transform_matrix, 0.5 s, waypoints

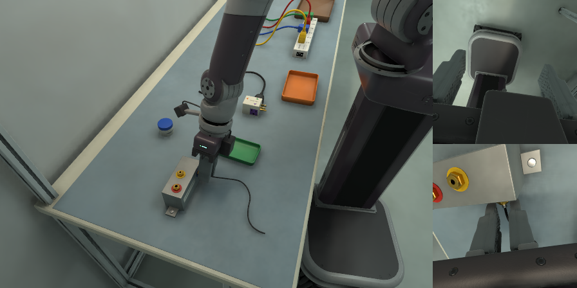R 248 -546 885, 23 -14 -96, -94 23 -26, 16. L 449 -17 959, 0 0 -100, 0 -100 0, 94. Camera 630 -448 1420, -66 -13 -74, -16 99 -3
right matrix: -0.257 -0.938 0.232 0.248 -0.963 0.230 -0.139 -0.546 0.077 -0.259 -0.963 0.885; gripper: 0.016
left matrix: 1.000 0.000 -0.002 0.449 0.000 -1.000 0.003 -0.017 -0.002 -0.003 -1.000 0.959; gripper: 0.094

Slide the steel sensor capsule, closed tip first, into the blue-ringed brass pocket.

right matrix: -0.250 -0.940 0.234 0.244 -0.965 0.221 -0.143 -0.540 0.083 -0.261 -0.962 0.918
left matrix: 1.000 0.000 -0.002 0.450 0.000 -1.000 0.002 -0.017 -0.002 -0.002 -1.000 0.959
